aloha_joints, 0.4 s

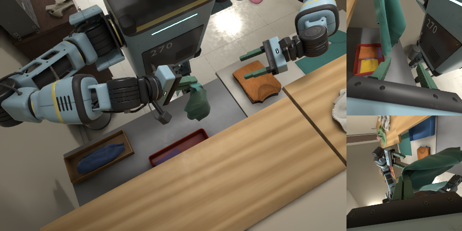R joints 133 58 -101 127 145 -37 48, 339 -64 510, 1 88 -47, 6 -47 -88, 2. L joints 92 65 -74 116 145 -72 -69, 328 163 401, -35 -80 -49, -91 41 0, 65. Torso joints 500. Base. Camera 610 -234 1045, -35 13 -93, 47 88 -6
[1.601, 1.141, -1.291, 2.025, 2.524, -1.256, -1.210, 0.59, 2.326, 1.017, -1.771, 2.212, 2.537, -0.651, 0.843, 0.02, 0.500, 0.000, 0.000, 0.000]

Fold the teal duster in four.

[1.562, 1.176, -1.287, 2.047, 2.542, -1.209, -1.241, 0.59, 2.347, 1.007, -1.772, 2.203, 2.534, -0.661, 0.873, 0.03, 0.500, 0.000, 0.000, 0.000]
